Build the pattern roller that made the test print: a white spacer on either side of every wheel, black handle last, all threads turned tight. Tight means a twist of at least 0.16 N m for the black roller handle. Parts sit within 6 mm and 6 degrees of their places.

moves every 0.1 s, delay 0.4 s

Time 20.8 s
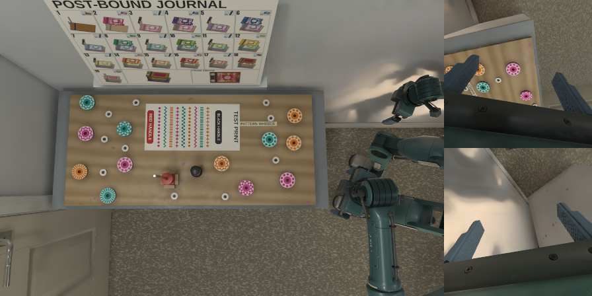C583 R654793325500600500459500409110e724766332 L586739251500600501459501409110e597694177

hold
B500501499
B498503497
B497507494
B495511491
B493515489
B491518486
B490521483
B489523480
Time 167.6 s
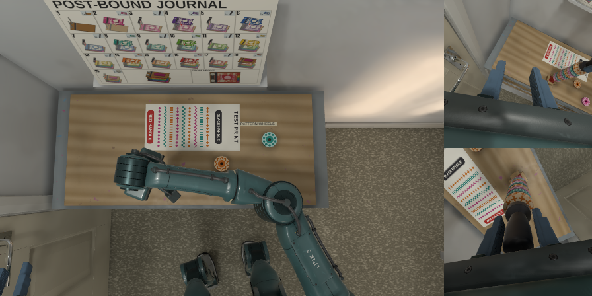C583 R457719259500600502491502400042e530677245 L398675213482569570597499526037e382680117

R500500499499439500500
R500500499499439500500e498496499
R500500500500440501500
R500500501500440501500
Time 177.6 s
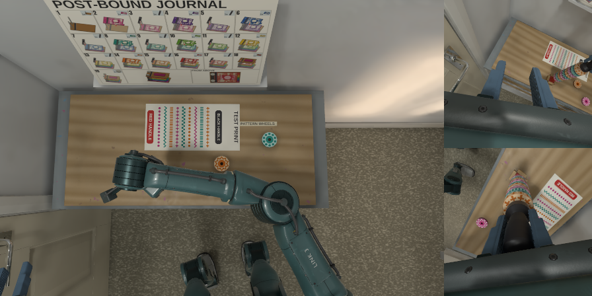C583 R457721259503600502439500580032e529679245 L398676213482569570597499526037e382681118

hold
hold
R500500499499501500518
hold
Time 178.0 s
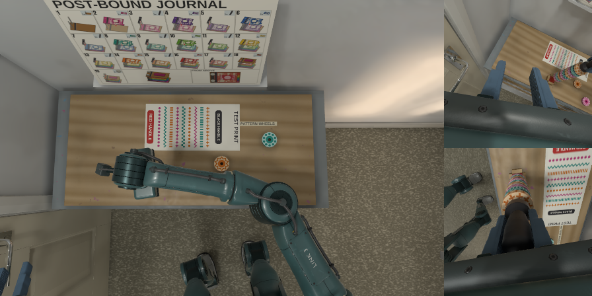C583 R457720259504600501486500599031e528680244 L398675213482569570597499526037e382681118

R500499500
R501498500500500499500
R507497501
R515496501e516496508
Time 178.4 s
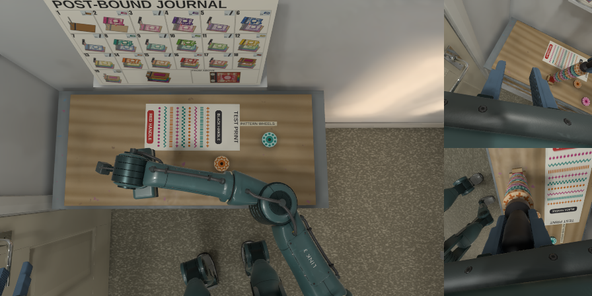C583 R457720258504600500487500599045e528680244 L398676213482569570597499526037e382681118

R528492502e532492513
R539489499500498501500e544483516
R543491487500493500500e549479514
R542493473500487500500e548479510
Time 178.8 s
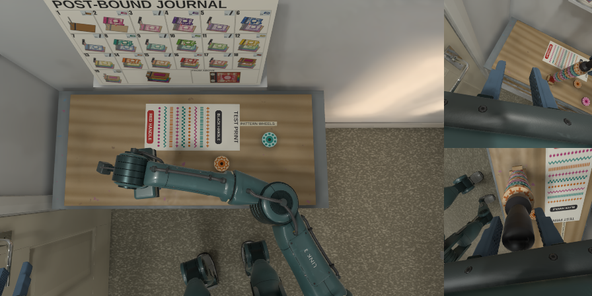C583 R460719259505600501487500599049e531679246 L398676213482569570597499526037e382680118

R537498464499484500500e542480505
R533500464499483500500e535486502
R524500472499487499500e524494501
R515500482499492499500e512498500
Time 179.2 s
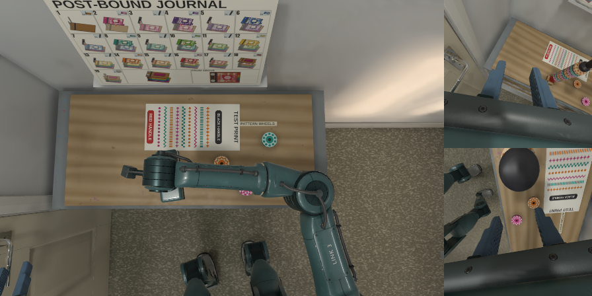C583 R479716252504600502474499597049e550672252 L398676213482569570597499526037e382680117

R506499491499496500500
hold
hold
hold
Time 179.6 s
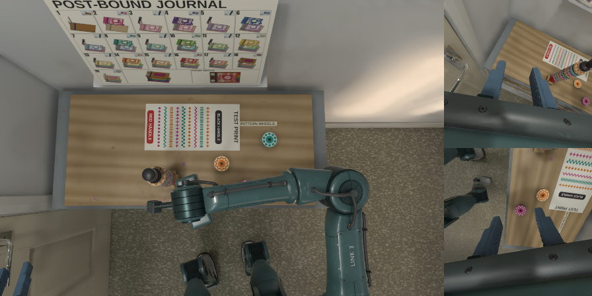C583 R489716242505600502459500591049e561668252 L398676213482569570597499526037e382680118

hold
hold
hold
hold
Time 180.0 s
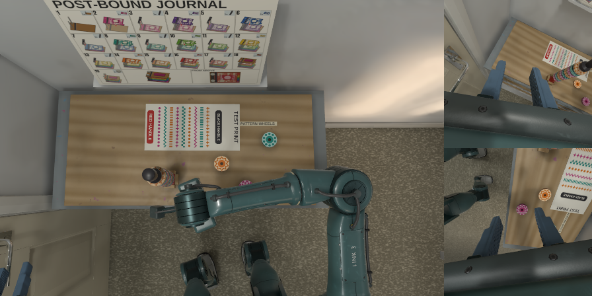C583 R489716242504600501459501591049e561668252 L398675213482569570597499526037e382681118

hold
hold
hold
hold
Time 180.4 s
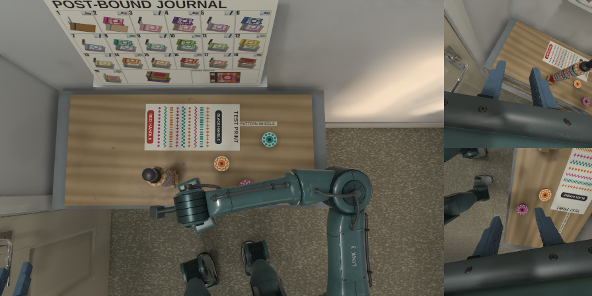C583 R489716242505600501459501591049e561668252 L398676213482569570597499526037e382681118

hold
hold
hold
hold
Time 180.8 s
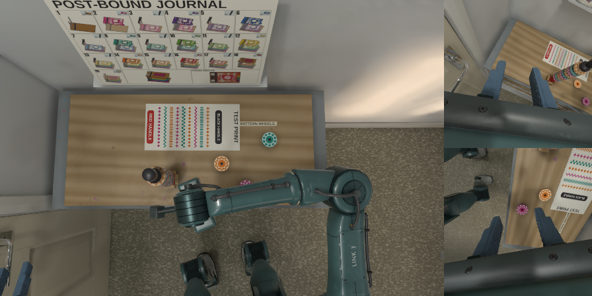C583 R489716242505600501459501591049e561668252 L398676213482569570597499526037e382681118

done
